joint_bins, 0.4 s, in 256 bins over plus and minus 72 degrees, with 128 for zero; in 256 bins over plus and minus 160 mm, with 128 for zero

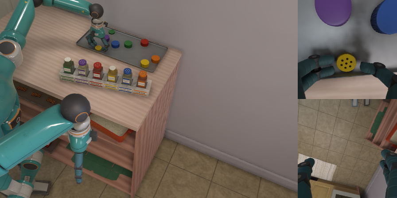R joints 157 72 -104 80 -56 105 129, 510 -252 1150, 0 0 -100, 0 100 0, 126, tips 0 -75 146, 12 74 147, -12 74 147. L joints 103 115 -88 96 -74 79 -28, 406 560 891, 0 0 -100, 86 -50 0, 43, tips 0 31 129, 12 -30 131, -12 -30 131. Torso joints 385. Base. Camera 666 -685 1947, 3 65 -76, 100 5 8

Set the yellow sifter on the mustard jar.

128 128 128 128 128 128 128 255 128 128 128 128 128 128 128 128 128 127 127 127 128 128 126 128 84 128 126 128 128 130 128 128 130 128 128 128 128 128
